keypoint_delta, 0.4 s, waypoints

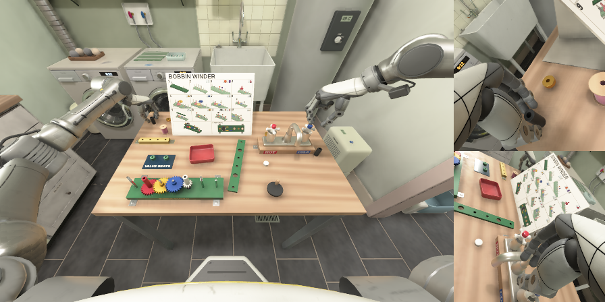R 304 309 409, 0 100 0, -82 0 57, 19, tips 16 33 134, 26 68 135, 6 68 135, -11 43 72. L -393 477 655, 0 100 0, -53 0 -85, 26, tips 15 -30 134, 25 -72 136, 7 -72 136, -11 -44 71. Base. Head 0 48. Camera 512, 0 75 67, 100 0 0

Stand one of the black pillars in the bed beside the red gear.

R501500499497501503504501497t500500500i500500500m500500500r500501499 L500504500498500496502500504t500500500i500501499m499500500r500500500 B500500500 E500500
